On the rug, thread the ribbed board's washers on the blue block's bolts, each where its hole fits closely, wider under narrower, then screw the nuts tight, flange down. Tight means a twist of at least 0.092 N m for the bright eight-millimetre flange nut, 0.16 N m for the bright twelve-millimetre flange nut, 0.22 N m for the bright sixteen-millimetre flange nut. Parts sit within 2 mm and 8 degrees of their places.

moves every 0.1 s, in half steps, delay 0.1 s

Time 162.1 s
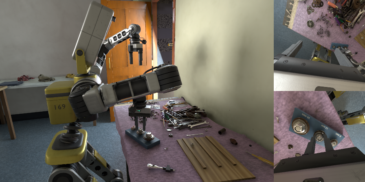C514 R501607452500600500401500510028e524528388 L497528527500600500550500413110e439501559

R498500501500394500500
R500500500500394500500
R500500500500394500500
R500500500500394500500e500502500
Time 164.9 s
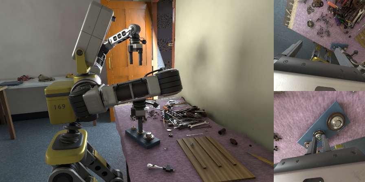C514 R501607452500600500496500400018e525530388 L497528527500600500550500413110e439501559

R502500499500608500500e498490501
R502500499500608500500
R502500499500608500500
R502500499500608500500
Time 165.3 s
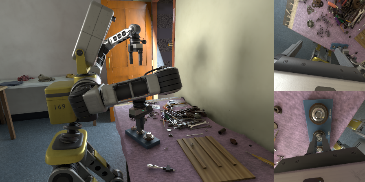C514 R501607452500600500424500435018e525529388 L497528527500600500550500413110e439501559

R502500499500608500500e498490501
R502500499500608500500
R502500499500608500500
R502500499500608500500
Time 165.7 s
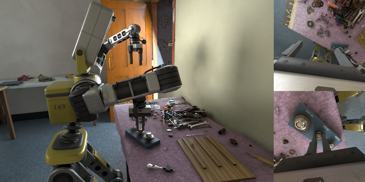C514 R501607452500600500401500511018e524528389 L497528527500600500550500413110e439501559

R500500500500608500500e497488503
R500500500500608500500
R500500500500606500500
R500500500500606500500
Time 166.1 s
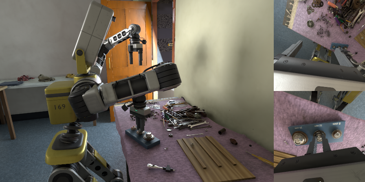C514 R501607452500600500440500580018e524526389 L497528527500600500550500413110e439501559

R500500500500608500500e496486506
R500500500500608500500
R500500500500608500500
R500500500500604500500
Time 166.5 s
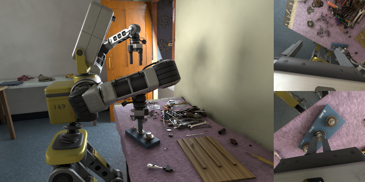C514 R501607452500600500508500600018e523524390 L497528527500600500550500413110e439501559

R500500500500586500500
R500500500500562500500e496490506
R500500500500534500500
hold
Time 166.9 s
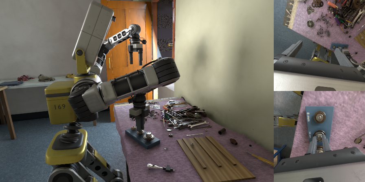C514 R501607452500600500565500576018e523522391 L497528527500600500550500413110e439501559

hold
R500500500500504500512
hold
hold
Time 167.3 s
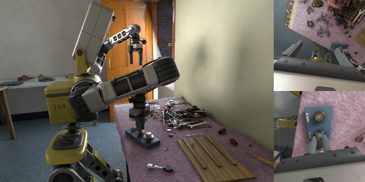C514 R501607452500600500569500572030e523522391 L497528527500600500550500413110e439501559

hold
R500496500
R500474500
R504454498500496500493
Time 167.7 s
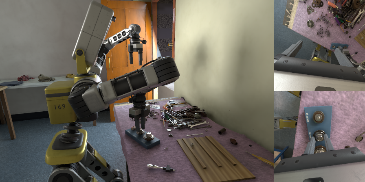C514 R501606452500600500570500572030e523521391 L497528527500600500550500413110e439501559

R520458492500476500500
R539470484500454500500
R543484483500432500500
R541494483498416501500
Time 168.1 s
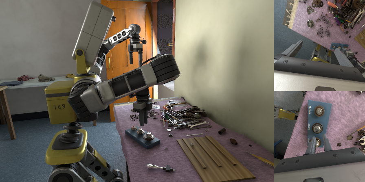C514 R507598450500600500550500587023e521519384 L497528527500600500550500413110e439501559

R543498483498410501500
R544498482500408500500
R546498481502408499500e499514470
R550500480500408500500e498512473
